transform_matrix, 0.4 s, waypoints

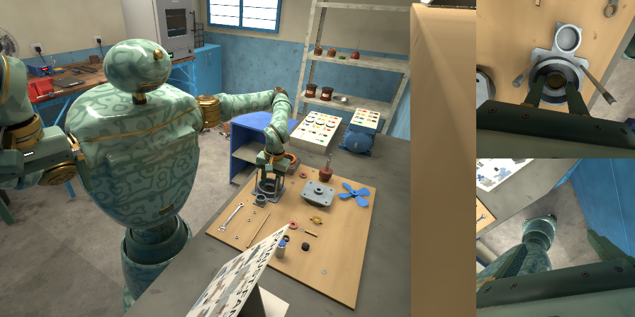R 318 -277 316, 0 0 -100, 0 -100 0, 110. L 362 317 44, 0 0 -100, -96 -27 0, 39. Base. Camera 778 -272 633, -59 59 -56, 69 72 3
right matrix: 1.000 0.001 -0.002 0.318 0.001 -1.000 0.000 -0.277 -0.002 0.000 -1.000 0.316; gripper: 0.110
left matrix: 0.274 -0.962 -0.004 0.362 -0.962 -0.274 0.004 0.317 -0.005 0.002 -1.000 0.044; gripper: 0.039
base: 0.000 0.000 0.000

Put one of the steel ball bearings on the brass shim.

right matrix: 1.000 0.001 -0.001 0.318 0.001 -1.000 0.000 -0.278 -0.001 0.000 -1.000 0.316
left matrix: 0.452 -0.892 -0.003 0.367 -0.892 -0.452 0.003 0.338 -0.003 0.001 -1.000 0.133; gripper: 0.042
